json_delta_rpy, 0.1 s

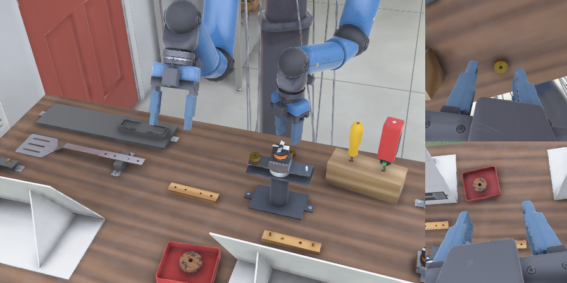R 540 -428 320, 51 -24 -82, -39 -92 3, 66. L 379 -117 105, 2 -2 -100, -86 -50 0, 46. Base. Camera 1454 -437 1009, -77 8 -64, 15 99 -5

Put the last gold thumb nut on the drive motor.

{"left": {"position": {"x": -8.4, "y": 4.7, "z": -14.9}, "rotation": {"roll": 0.6, "pitch": 0.4, "yaw": 3.3}}}
